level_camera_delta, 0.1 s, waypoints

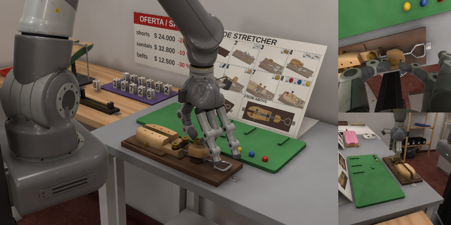R 81 475 939, 0 100 0, 56 0 -83, 20, tips 0 -23 158, 30 110 168, 0 20 159, -30 110 169. Camera 547, 0 39 92, 100 -1 0

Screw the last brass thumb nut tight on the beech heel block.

R500500500500426500499t500501500i500513490m500501500r500513489
